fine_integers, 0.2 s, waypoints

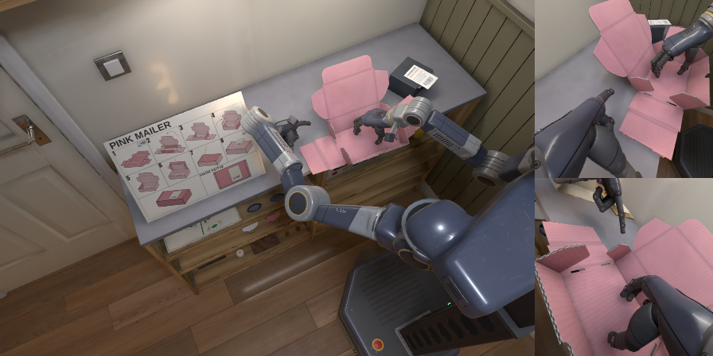R 527 -16 857, 1 0 -100, 89 46 0, 62, tips 16 8 124, 24 86 125, 6 86 125, -10 40 66, -21 39 60. L 579 228 885, -48 -22 -85, -66 72 19, 96, tips 17 31 114, 27 -144 96, 5 -40 64, -10 -37 59, -22 -38 55. Base. Camera -21 584 1961, 44 -17 -88, -43 -90 -4
52715,-1580,85724,16270,26782,-1,6242,1558,821,12440,2358,8564,12549,623,8562,12519,-1003,3992,6613,-2111,3927,5977,57869,22762,88527,10020,-23843,192,9600,1689,3072,11433,2688,-14387,9641,540,-3980,6385,-994,-3738,5870,-2159,-3835,5456,0,0,0

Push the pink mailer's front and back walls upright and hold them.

53214,-1689,85161,15719,27197,-97,6228,1586,1122,12488,2332,8505,12551,622,9170,12677,-1010,4033,6573,-2160,3937,5916,57926,22777,88486,10020,-23838,190,9600,1741,3182,11399,2696,-14370,9661,542,-3982,6376,-961,-3744,5821,-2137,-3829,5471,8,2,-1
